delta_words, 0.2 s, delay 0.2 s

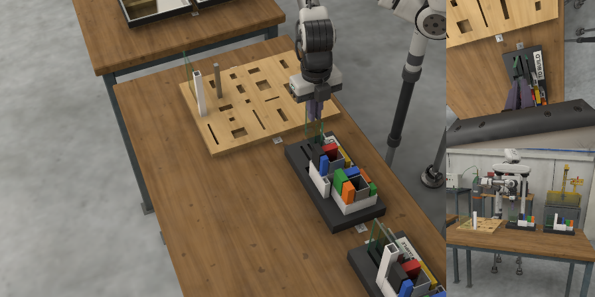R 142 916 915, 1 100 -3, 94 0 34, 5. Base. Camera 1071, -6 74 67, 100 8 0

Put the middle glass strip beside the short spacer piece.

R right 4 down 20 near 2 tipaway 0 close 5 B500500500
